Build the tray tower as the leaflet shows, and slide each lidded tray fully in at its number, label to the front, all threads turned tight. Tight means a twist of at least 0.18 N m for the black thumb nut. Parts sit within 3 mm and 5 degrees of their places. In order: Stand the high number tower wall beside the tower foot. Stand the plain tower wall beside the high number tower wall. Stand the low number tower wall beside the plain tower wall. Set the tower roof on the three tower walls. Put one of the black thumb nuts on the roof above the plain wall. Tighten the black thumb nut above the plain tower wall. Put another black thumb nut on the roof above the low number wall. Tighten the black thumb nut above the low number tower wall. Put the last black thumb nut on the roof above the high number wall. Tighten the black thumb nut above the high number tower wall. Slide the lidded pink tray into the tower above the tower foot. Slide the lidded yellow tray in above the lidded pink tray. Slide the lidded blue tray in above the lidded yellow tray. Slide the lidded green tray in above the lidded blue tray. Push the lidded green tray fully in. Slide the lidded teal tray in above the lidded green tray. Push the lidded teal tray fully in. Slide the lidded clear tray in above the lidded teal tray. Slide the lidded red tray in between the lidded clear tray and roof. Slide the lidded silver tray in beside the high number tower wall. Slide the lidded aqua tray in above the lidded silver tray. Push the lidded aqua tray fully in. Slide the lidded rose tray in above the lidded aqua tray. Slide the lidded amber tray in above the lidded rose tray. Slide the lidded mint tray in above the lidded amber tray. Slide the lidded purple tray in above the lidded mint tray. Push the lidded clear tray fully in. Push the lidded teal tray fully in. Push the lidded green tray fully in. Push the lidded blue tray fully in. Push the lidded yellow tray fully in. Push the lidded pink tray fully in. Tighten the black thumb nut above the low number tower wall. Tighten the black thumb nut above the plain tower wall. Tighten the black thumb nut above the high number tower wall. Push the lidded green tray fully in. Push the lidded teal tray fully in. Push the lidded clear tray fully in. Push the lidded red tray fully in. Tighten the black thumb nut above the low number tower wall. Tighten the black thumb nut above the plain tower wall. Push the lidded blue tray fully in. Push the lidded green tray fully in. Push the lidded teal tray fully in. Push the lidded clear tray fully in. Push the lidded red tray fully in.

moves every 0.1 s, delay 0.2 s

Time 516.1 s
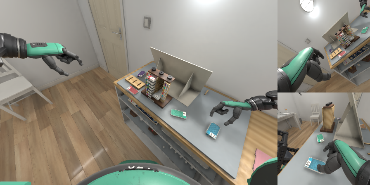C548 R604614308454577455430500571035t515512624i515581625m507544574r490540566l479539560e625547241 L428559339518594528425531442039t515490624i515416625m506456574r490460566l479461559e370533237 E500545

R489452517512504496500 L552519484507518507500
R487452518515504496500 L552518484507518506500
R486454519517505495500e499467487 L551519483508518505500
R486456521517505494500e497471485 L551519484508518505500t500501500i500499500
R485458523517505494500e497479489 L551519484509518505500e511507533
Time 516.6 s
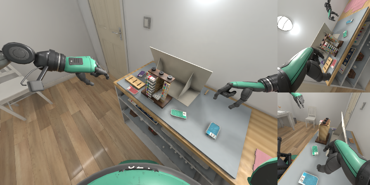C548 R599589318458586472433491574035t515512624i515581625m507544574r490540566l479539560e627529236 L456569331515593534406524474039t515490624i515416625m506456574r490460566l479461559e371536248 E500545

R483461524517505494500 L551519484509517504500
R483460527517506494500 L551518484510517503500
R482463527516505493500 L551519483510518503500
R483466525515504493500 L550519483510518503500
R485471522513504494500 L550519484510518502500
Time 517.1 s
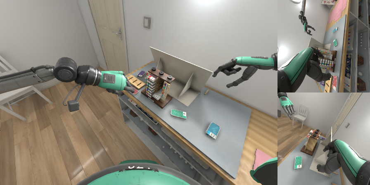C548 R590567332467594504438475575035t515512624i515581625m507544574r490540566l479539560e625519231 L484580323520588543402517510040t515491624i515416625m506456574r490460566l479461559e378541266 E500545

R490479516510503496500 L550519485510518500500e532513534
R494487510506502498500 L550519484510518500500
R497494504503501499500 L549519484510518500500
L550519484510517499500
L550520485509516498500
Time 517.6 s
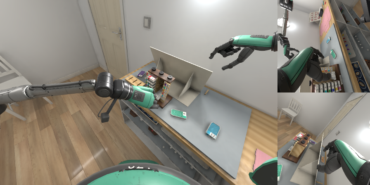C548 R584553343478594525440466572035t515512624i515581625m507544574r490540566l479539560e625519233 L512590314532580551411508544040t515491624i515416625m506456574r490460566l479461559e395548285 E500545

R500500500 L550520485508515498500
L550519486507512498500
L550519485504508498500
L550519485502504499500
L550519485
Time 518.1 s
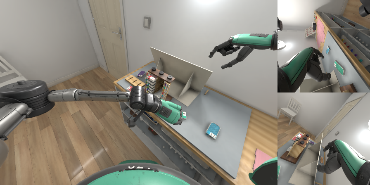C548 R584553344478594526440466572035t515512624i515581625m507544574r490540566l479539560e625519233 L540600306549571551427501569040t515491624i515416625m506456574r490460566l479461559e418557297 E500545

L551518486
L551518486
L551518486e551520487
L551518486e549529476
L546517487e545527473
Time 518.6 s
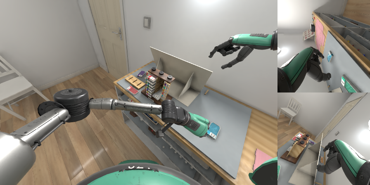C548 R584553344478594526440466572035t515512624i515581625m507544574r490540566l479539560e625519233 L568611298551570550430500572040t515491624i515416625m506456574r490460566l479461559e445567297 E500545

L539515489e539515478
L528511493e528504486
L517507496
L507504500
hold
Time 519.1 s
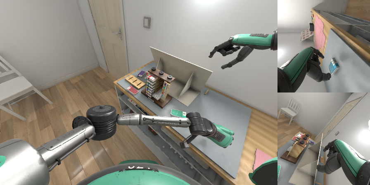C548 R584553344478594526440466572035t515512624i515581625m507544574r490540566l479539560e625519233 L592619291551570550430499571040t515491624i515416625m506456574r490460566l479461559e469576286 E500545

L499500500
hold
L500500500
L500504502
L499508504e499507495
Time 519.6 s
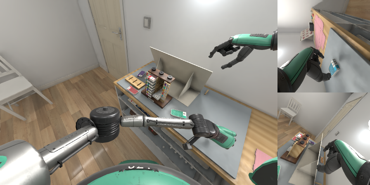C548 R584553344478594526440466572035t515512624i515581625m507544574r490540566l479539560e625519233 L593620290551570550430500571040t515491624i515416625m506456574r490460566l479461559e470576285 E500545

L499513506e500511491
L500517507e502509491
L502517506e504504494
L503516504t500497500i500503500e505501496
L503512503t500495500i500506500
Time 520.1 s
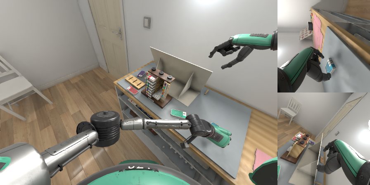C548 R584553344478594526440466572035t515512624i515581625m507544574r490540566l479539560e625519233 L593625293551570550430500571040t515491624i515416625m506456574r490460566l479461559e471580282 E500545

L501507502
L500503501t500496500i500505500
Lt500497500i500505500
Lt500497500i500505500
Lt500496500i500504500
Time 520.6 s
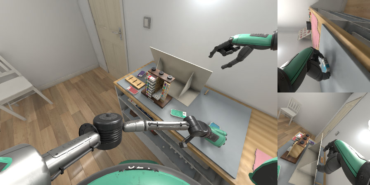C548 R584553344478594526440466572035t515512624i515581625m507544574r490540566l479539560e625519233 L594631294551570550430500571032t515486624i515422625m506456574r490460566l479461559e472580281 E500545

Lt500497500
Lt501489499i501510499m500500498r500499498l500500499
L500498500t502482497i502517497m500500497r500500497l500500497
L500495499t501480496i502519496m500500497l501500497
L500488499t501479496i502521495m500500497r500500497
L500483500t501479496m500500497r500500497l501499498
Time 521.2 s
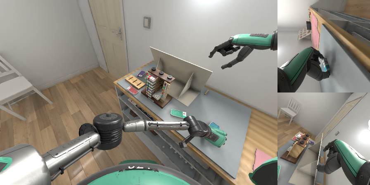C548 R584553344478594526440466572035t515512624i515581625m507544574r490540566l479539560e625519233 L594631294551570550430500571028t515484624i515425625m506456573r490460565l479461558e472580281 E500545

L500484500m500500497l500500498
L499488500m500500497r500500497l500500498
Lm500500497r500500497l500500498
L500498500
Lm500500497r500499497l500499498
